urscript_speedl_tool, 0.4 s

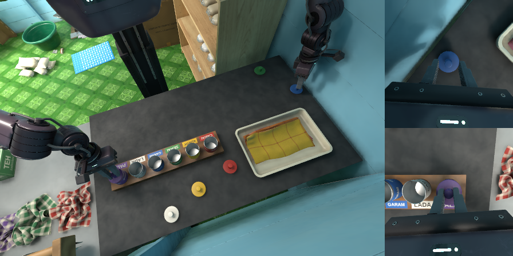R -332 600 106, 12 96 -27, -92 0 -40, 17. L 428 635 497, 21 97 -14, -58 0 -82, 39. Base. Camera 693, -7 91 42, 100 8 0

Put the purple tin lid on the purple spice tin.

speedl(in_tool([0.000, 0.000, 0.000, 0.00, 0.00, 0.00]), a=5) # right
rq_move(186) # right
speedl(in_tool([0.000, 0.000, 0.000, 0.00, 0.00, 0.00]), a=5) # left
rq_move(164) # left
set_base([0.000, 0.000, 0.000])
